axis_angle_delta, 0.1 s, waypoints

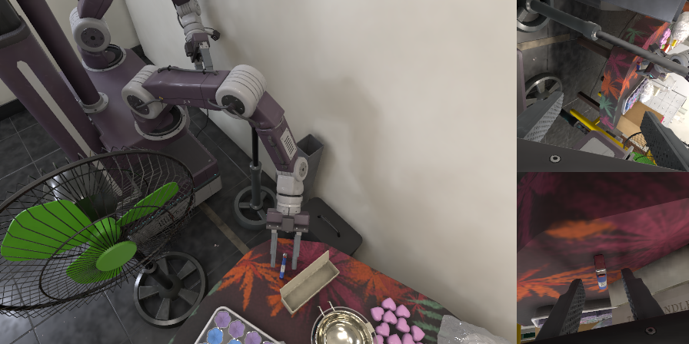R 95 -695 27, -56 -54 -63, 69 -72 0, 46. L 279 -107 169, -34 -80 -49, 0 -53 85, 96. Camera -121 -847 869, 35 42 -84, 76 -65 0

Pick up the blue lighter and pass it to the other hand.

right position: -0.1 -0.1 -0.4; rotation: -0.44 -0.54 0.72 0.1
left position: -0.1 0.0 0.0; rotation: -0.46 0.71 0.54 0.9
